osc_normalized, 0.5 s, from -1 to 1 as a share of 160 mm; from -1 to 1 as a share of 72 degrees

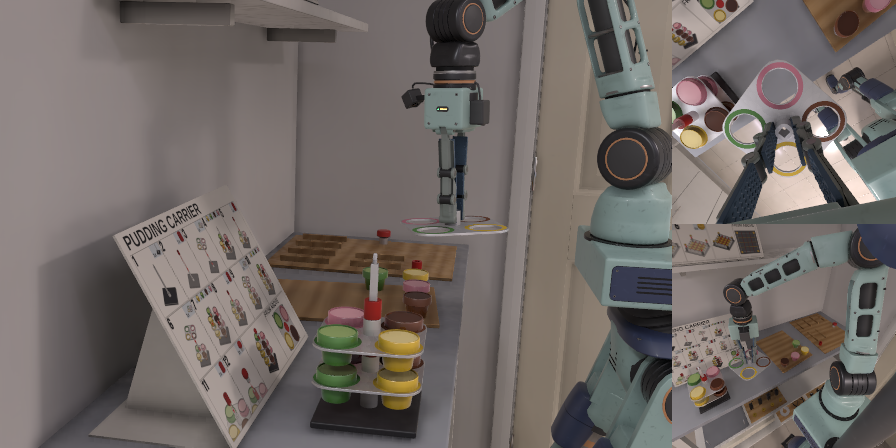R 345 213 262, -4 2 -100, -36 -93 0, 23. Base. Camera 368 1407 474, 13 -97 -20, -99 -14 3

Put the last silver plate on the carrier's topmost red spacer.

[-0.134, 0.611, 0.190, -0.016, -0.032, -0.187, 0.81, 0.000, 0.000, 0.000]
